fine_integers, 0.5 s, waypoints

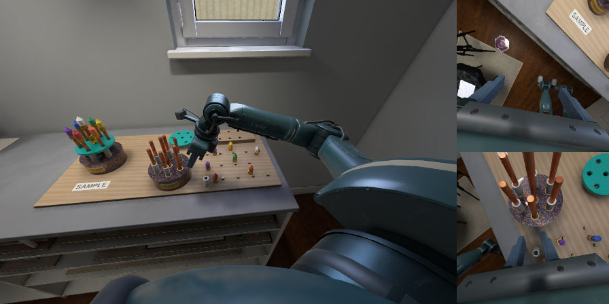R 490 -143 130, 29 34 -90, 77 -64 1, 31. L 466 368 296, 0 0 -100, 0 -100 0, 110. Base. Head -32 40. Camera 102 -44 490, 65 -40 -65, -52 -85 0
49049,-14306,12975,-26138,-12332,-6154,3131,46642,36766,29638,31414,17,4,11000,0,0,0,-5517,7038

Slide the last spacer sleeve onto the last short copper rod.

45887,-16838,7324,-23958,-16038,-4723,3130,46639,36760,29637,31419,16,6,11000,-5,-5,-2,-5513,7038
